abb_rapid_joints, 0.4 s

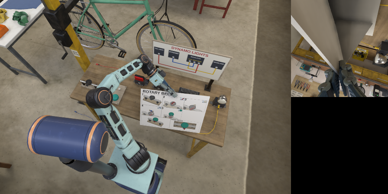R joints -62 42 -67 98 -17 76 69, 448 -91 1157, -20 -80 -57, 85 14 -50, 2. Torso joints 384. Base. Camera -75 -128 2066, 43 19 -88, 33 -94 -4
MoveAbsJ [-61.7,41.5,-67.0,98.2,-16.7,76.5,69.2], vmax, fine, tool0;
g_MoveTo 2.1;
Set_torso [383.9];
Set_base [0.0,0.0,0.0];

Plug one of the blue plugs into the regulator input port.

MoveAbsJ [-55.4,39.2,-69.0,102.6,-20.4,67.4,65.5], vmax, fine, tool0;
g_MoveTo 0.5;
Set_base [0.1,0.0,0.0];
